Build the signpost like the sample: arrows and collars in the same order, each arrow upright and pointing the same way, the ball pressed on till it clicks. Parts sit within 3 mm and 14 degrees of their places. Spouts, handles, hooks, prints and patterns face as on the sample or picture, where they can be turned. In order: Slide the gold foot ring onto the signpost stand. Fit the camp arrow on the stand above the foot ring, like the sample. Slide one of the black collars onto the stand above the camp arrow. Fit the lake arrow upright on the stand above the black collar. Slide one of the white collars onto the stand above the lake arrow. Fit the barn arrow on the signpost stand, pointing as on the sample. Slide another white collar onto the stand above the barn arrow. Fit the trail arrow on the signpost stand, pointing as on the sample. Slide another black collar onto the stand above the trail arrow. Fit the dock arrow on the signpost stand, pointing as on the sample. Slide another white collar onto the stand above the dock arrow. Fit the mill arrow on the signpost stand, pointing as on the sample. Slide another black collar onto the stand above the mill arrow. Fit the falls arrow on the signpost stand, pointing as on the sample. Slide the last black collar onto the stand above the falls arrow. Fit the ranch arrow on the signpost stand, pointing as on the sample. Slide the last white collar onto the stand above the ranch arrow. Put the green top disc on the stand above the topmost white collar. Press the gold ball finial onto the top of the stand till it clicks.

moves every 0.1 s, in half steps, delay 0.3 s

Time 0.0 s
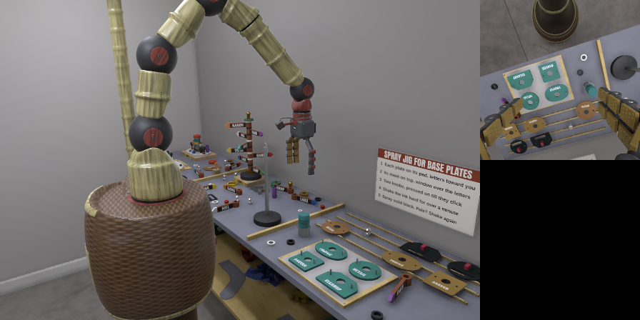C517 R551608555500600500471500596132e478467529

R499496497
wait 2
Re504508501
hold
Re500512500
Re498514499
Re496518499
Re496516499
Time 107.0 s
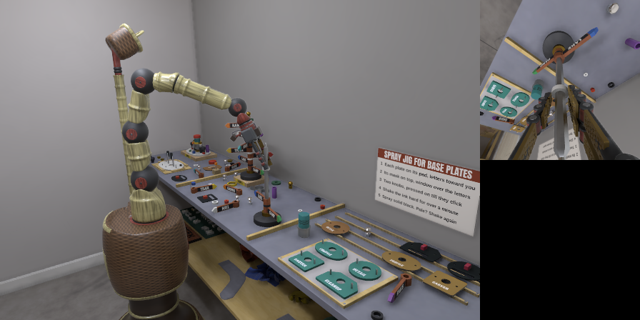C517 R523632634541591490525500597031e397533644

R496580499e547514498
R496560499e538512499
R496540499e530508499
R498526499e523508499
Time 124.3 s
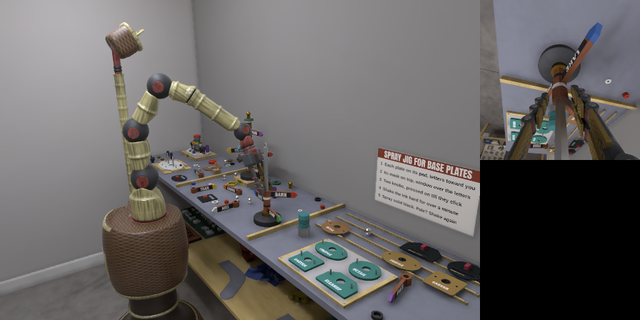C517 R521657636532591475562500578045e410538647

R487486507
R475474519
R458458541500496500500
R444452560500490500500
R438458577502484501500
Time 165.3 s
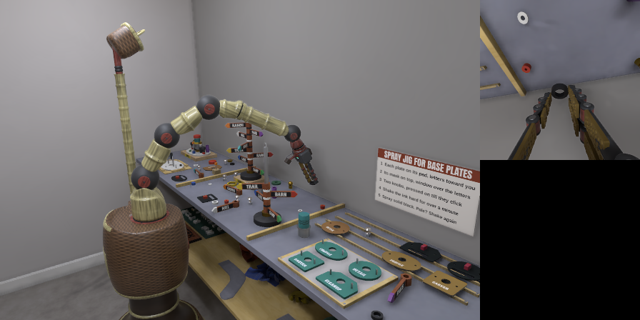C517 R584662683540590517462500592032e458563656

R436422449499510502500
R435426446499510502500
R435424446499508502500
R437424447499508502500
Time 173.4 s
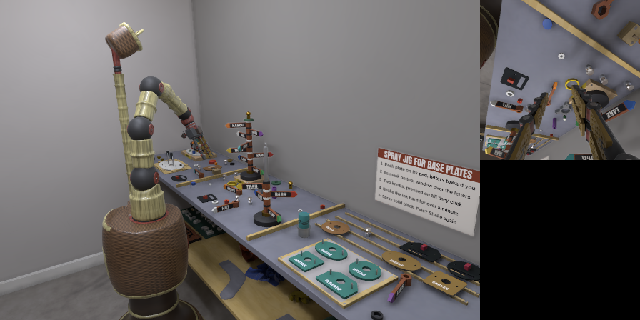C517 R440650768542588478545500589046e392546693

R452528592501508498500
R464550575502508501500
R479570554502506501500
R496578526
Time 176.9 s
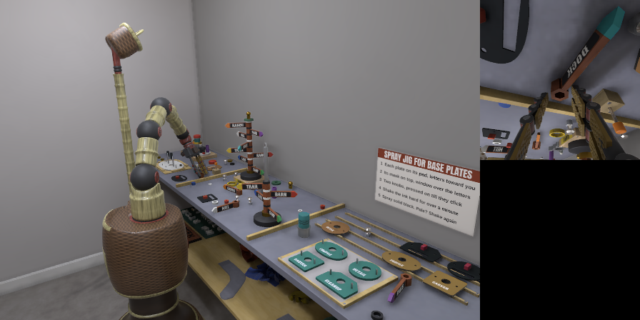C517 R430687798540587473555500583040e392572727

hold
hold
hold
hold
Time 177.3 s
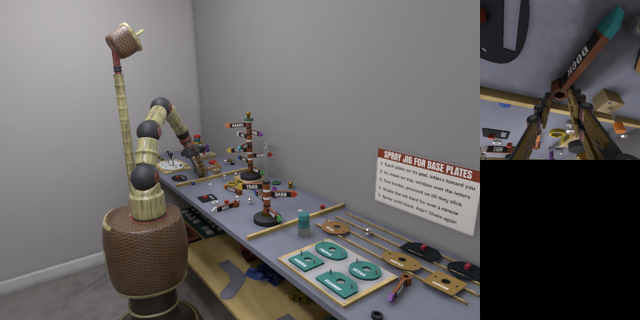C517 R430687798540587473555500583030e392572727

hold
R496480501
R491460503
R486430506502498501500
R484408505500496500500
R484392503500490500500
R485390500500484500500
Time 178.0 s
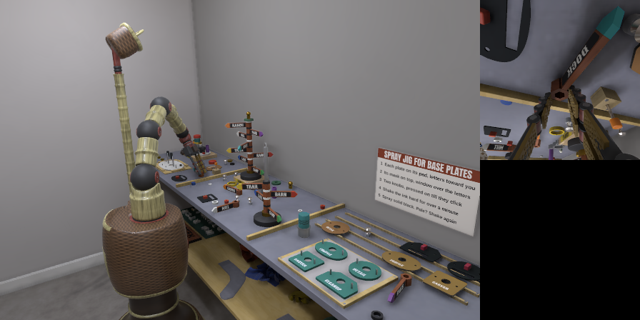C517 R429682798541587473555500583030e391569725

R492394493500476500500
R500402485498468499500
R508420480498464499500
R512436476500464500500
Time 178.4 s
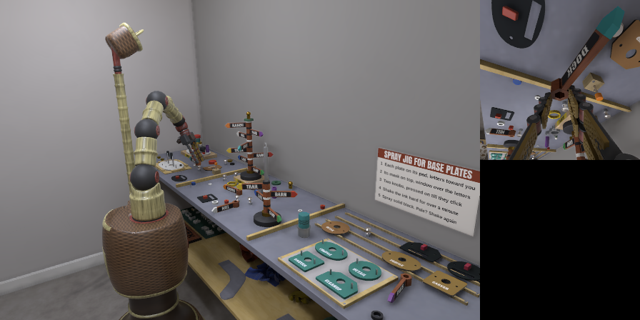C517 R426661799543588478547499588030e388559715

R514446475500464500500
R514448475500462500500
R512450474500462500500
R512448474500462500500
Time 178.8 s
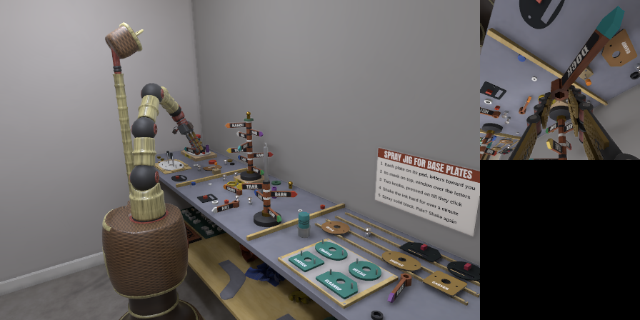C517 R428645795547588490522500597030e387549702

R512448474500464500500
R514448475500464500500
R514448475498462499500
R512448474498462499500
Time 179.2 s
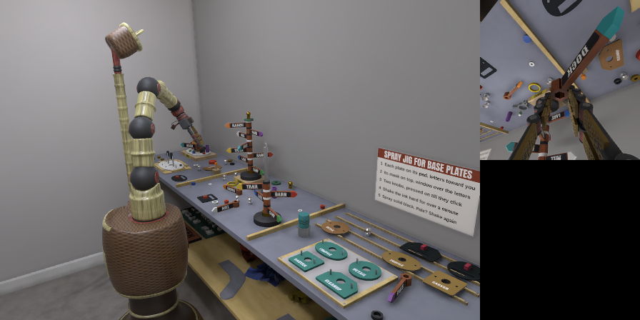C517 R431635790548588503494500600030e387541687

R512448474500462500500
R512448474500464500500
R512448474500464500500
R512450474500462500500
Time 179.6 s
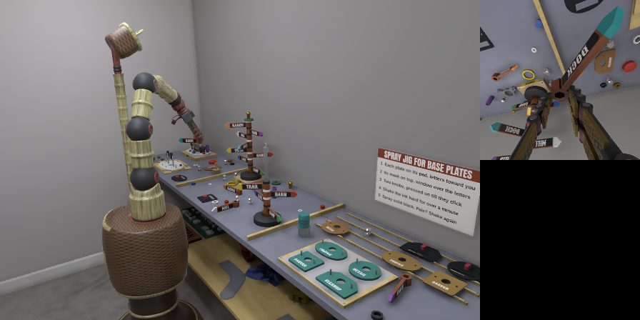C517 R434625785546587516467500594030e387536672

R512450474500462500500
R513448473500462500500
R512448474500462500500
R512448474500462500500
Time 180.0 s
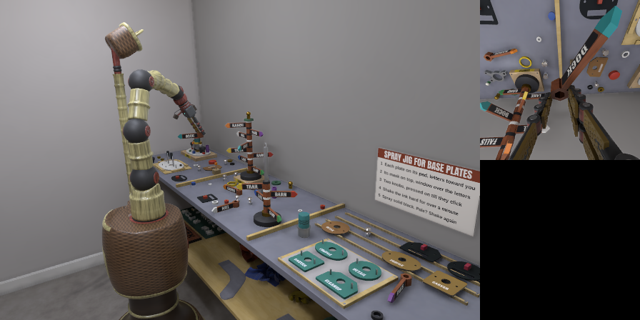C517 R437615780540587528442500581030e386533659

R512450474498462499500
R512448474498462499500
R512448474500462500500
R512448474500462500500
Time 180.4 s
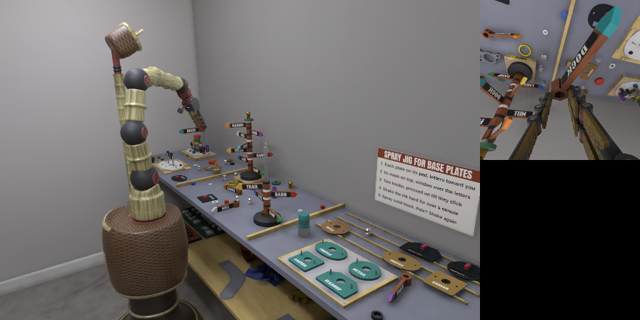C517 R440604775530587539422499562030e385531650

R513450473500464500500
R510452474500464500500
R509458478500468500500
R507466483498474499500
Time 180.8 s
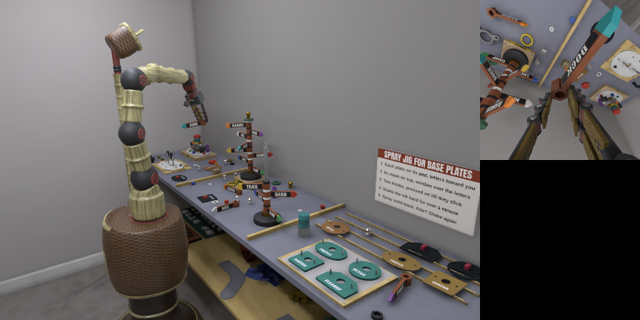C517 R442595771520587545409500541030e383531646

R504478487498484499500
R501484490500490500500
hold
R499494496
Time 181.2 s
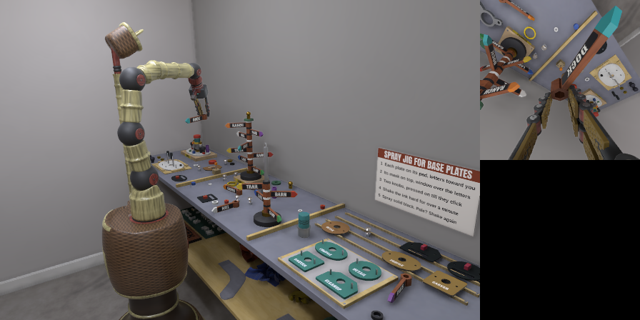C517 R445586767508588548402500517030e383530645

R499496497501500498500
hold
hold
hold
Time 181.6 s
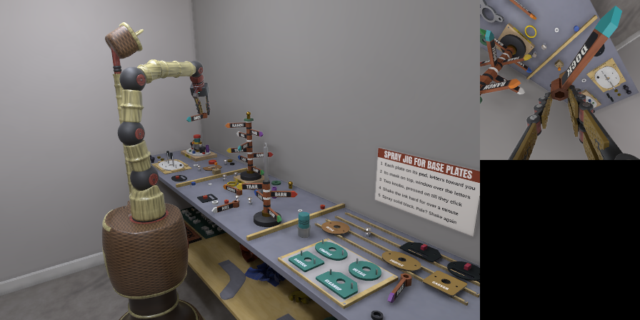C517 R445585766507587548401500514030e383530645

hold
B500498500
B502494500
B503487500
B505479500
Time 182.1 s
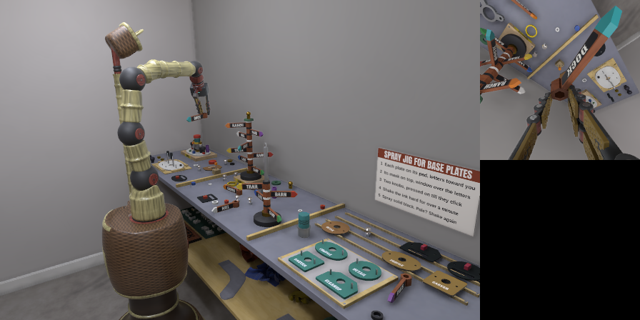C517 R445585766507587548401500514030e383530645

B507472500
B509465500
B510459500
R499498497 B512453500
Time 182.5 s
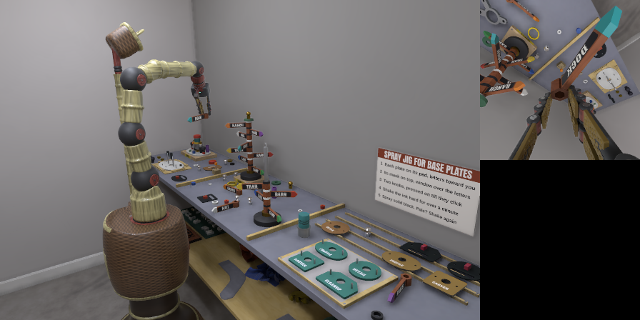C517 R448585760507587548401500514030e387530637

B513448500
B514443500
B515439500
B516435499
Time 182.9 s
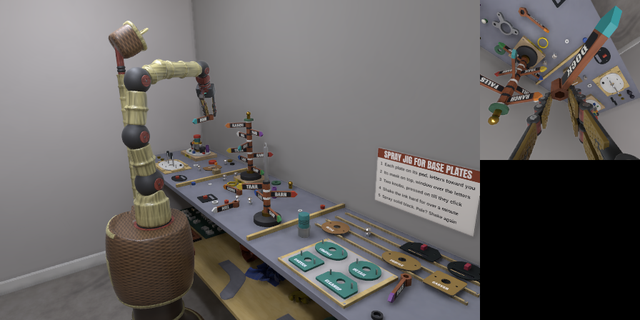C517 R456585747507587548401500514030e394530626

B516432499
B517430500
B518429500
B518428500
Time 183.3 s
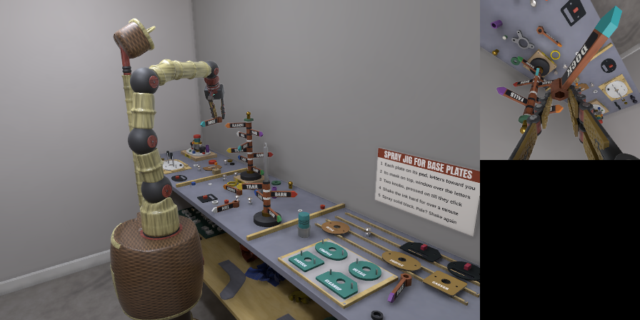C517 R472585721507587548401500515030e412530597

B518428500
B518429500
B517430500
B516433500
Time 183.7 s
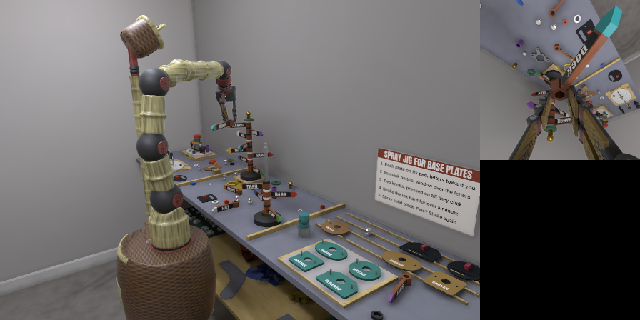C517 R488586694507587548401500515030e428530570

B516436500
B515440499
B513444499
B512449500
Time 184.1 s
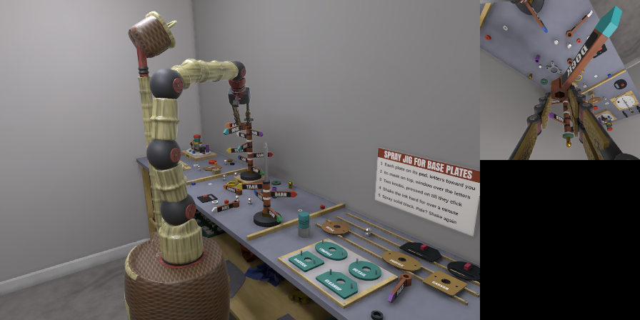C517 R502585671507587548401500514030e439530551

B511454500
B510460500
B508467500
B507474500
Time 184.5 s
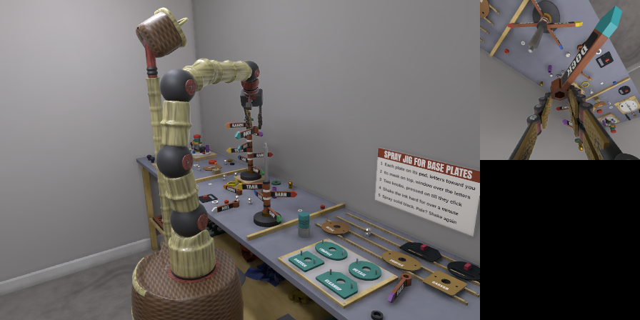C517 R514585650507587548401500515030e452530529

B505481500
B503488500
hold
hold
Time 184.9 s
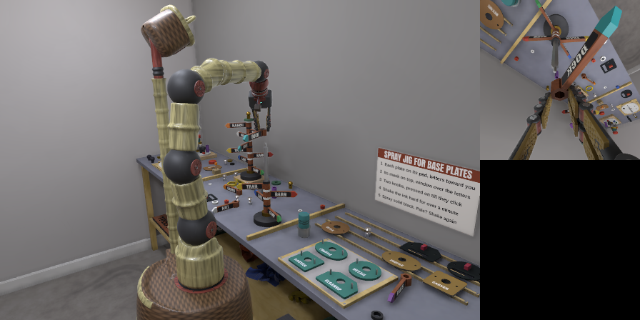C517 R522585637507587548401500515030e460530516

hold
hold
hold
hold
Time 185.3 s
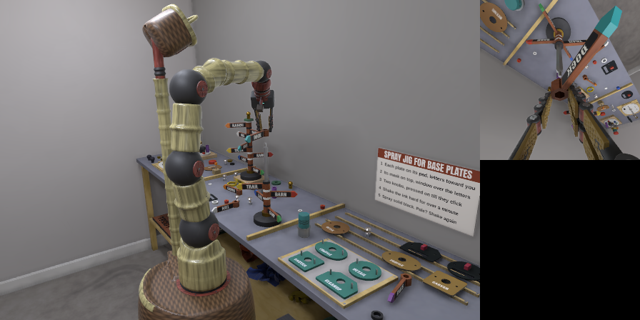C517 R523585634507587548401500515030e462530514

hold
hold
R497512501498500499500
R499528504496500501500
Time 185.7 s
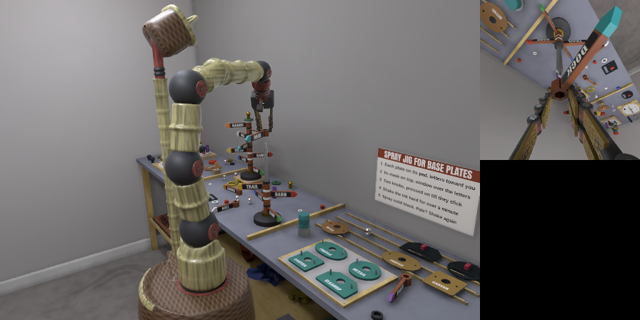C517 R524585634507587548401500515030e461530513

R498538506
R499538504497500501500
R498536499
R499532497
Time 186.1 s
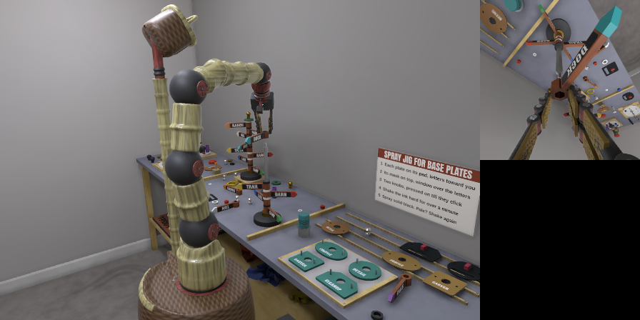C517 R523589635507588547401500515030e462530515

R499530497
R499532497
R499548497
R499566497
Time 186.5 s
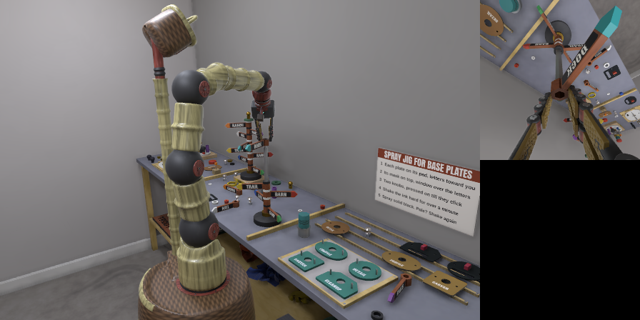C517 R524598636507589546401500515030e463531516

R499582497
R499592497
R499594497
R499588497
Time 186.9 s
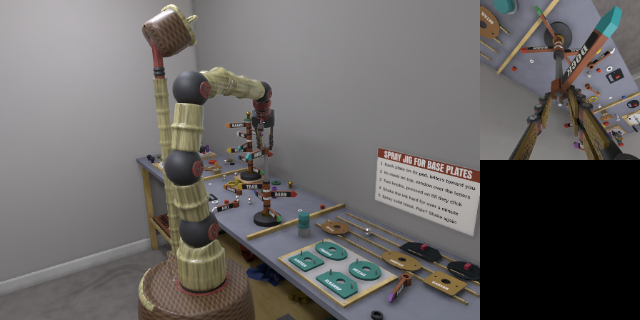C517 R524610636507589546401500515030e464532518

R499572497
R499554497
R499534497
R499520497500500500514
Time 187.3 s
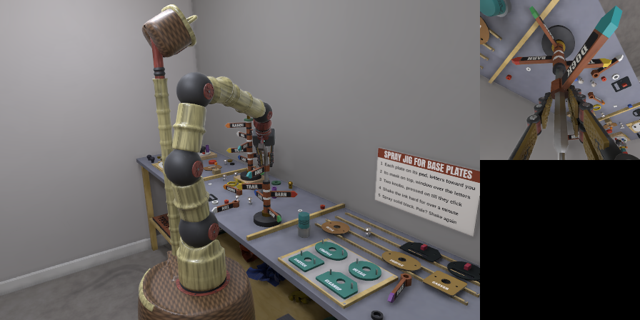C517 R524630636507589546401500515030e467533522

R499508497
hold
hold
R499496497
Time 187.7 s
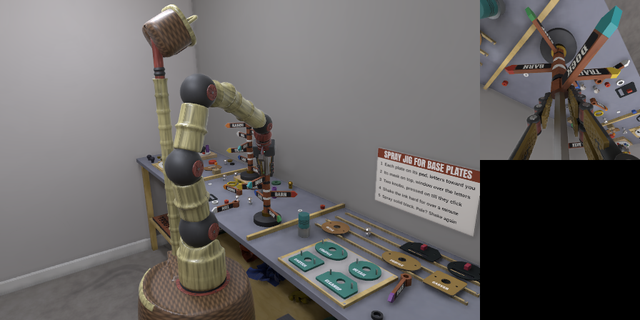C517 R524638636507589546401500515030e468534524

hold
hold
hold
R497482491
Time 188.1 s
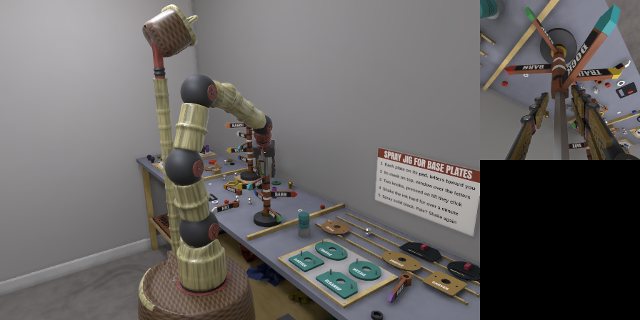C517 R524638636507589546401500515044e468534524

R493466481
R489444467
R482434457
R469442459498500499500
R455468471497500501503
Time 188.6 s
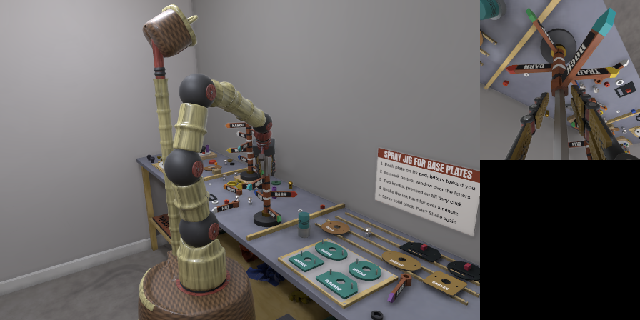C517 R523634634507589546401500515044e465533519

R442510492497502501500
R436542511496502501500
R436550530493506502500
R439542546491510503500
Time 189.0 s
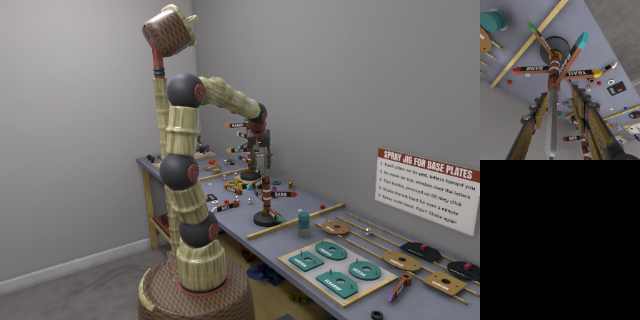C517 R517624627507589546401500515044e460533511

R439534561491510501500
R434530570496506501500
R431528573497504501500
R429528572
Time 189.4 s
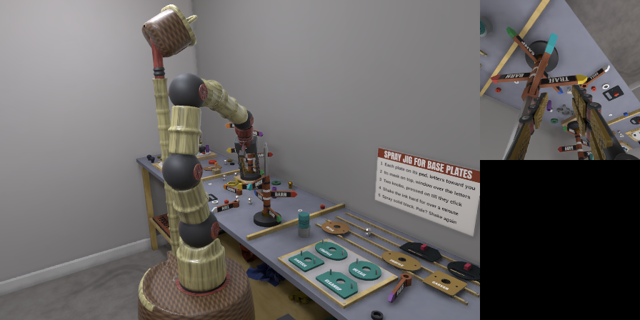C517 R503635635509591539402500521047e463533519

R429528572
R430530570
R430530570
R430530570
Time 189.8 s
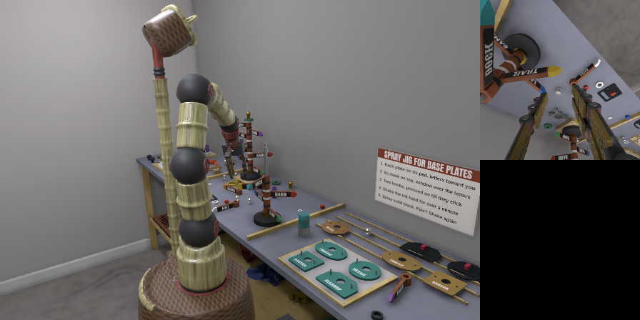C517 R490641649510593536403501524047e465534530

R431530573
R432534571
R437544568501500503500
R444554564
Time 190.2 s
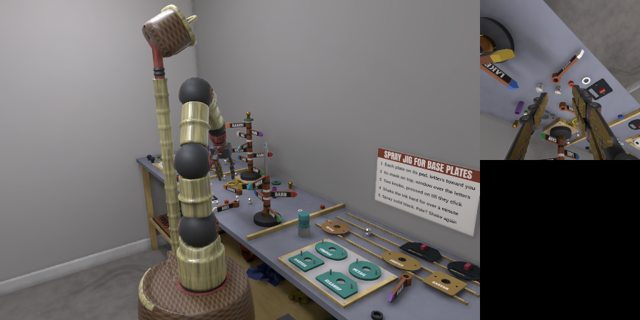C517 R474649667510593536403501524047e462540550

R457566556502500501500
R469574547
R484570533
R494560519
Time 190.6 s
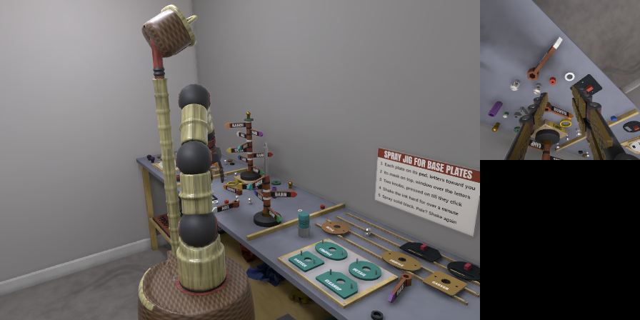C517 R461660682509593536403500524047e458547566

R500540508
R501522503
R499506502
hold
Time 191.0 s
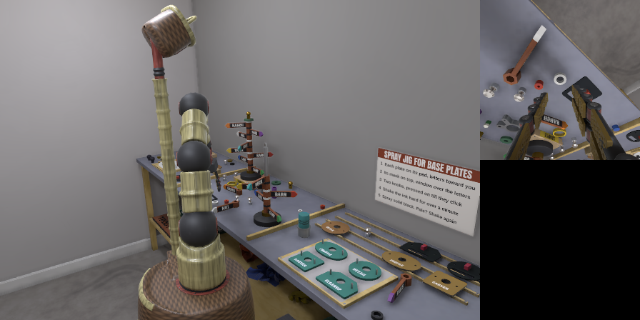C517 R458675688509593536403501524047e457554575

R499498497
hold
hold
hold
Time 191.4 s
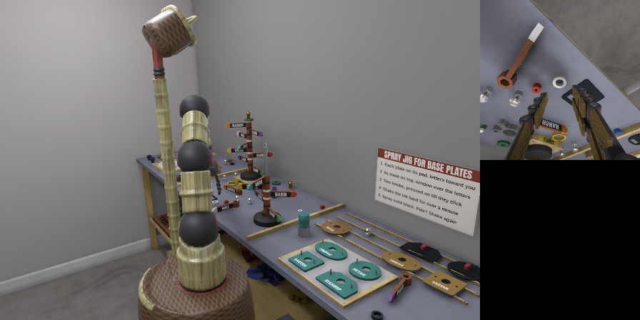C517 R458677689509593537403500524047e457555576

R500506500
R501518503
R501534504
R502540507
R501538504
R501528504
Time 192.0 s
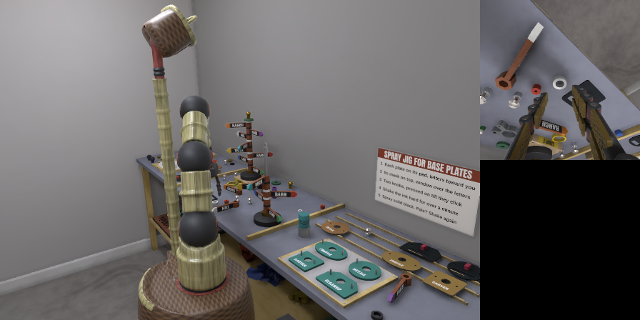C517 R458680690509593537403500524047e457557579

R499516502
R500510500
hold
hold
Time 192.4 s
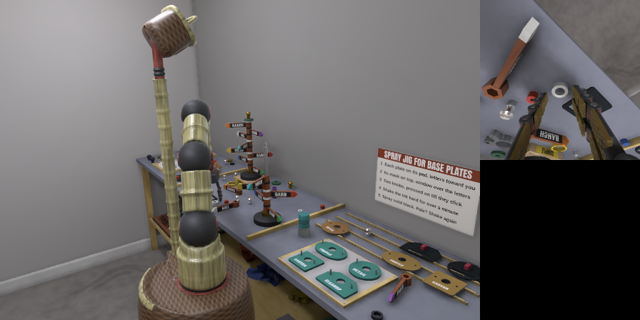C517 R459688691509593537403500524047e457561582

R499498497500500500479
hold
hold
hold
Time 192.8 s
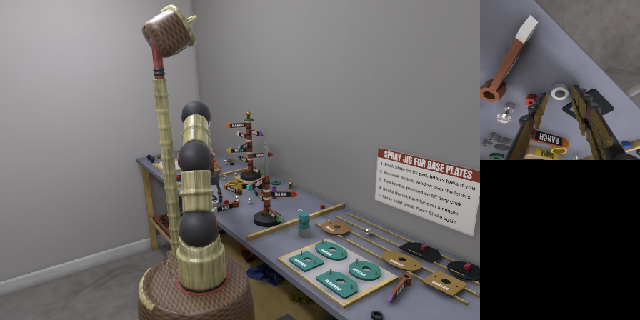C517 R459689691509593537403500524047e457561583

hold
hold
R501498498
hold
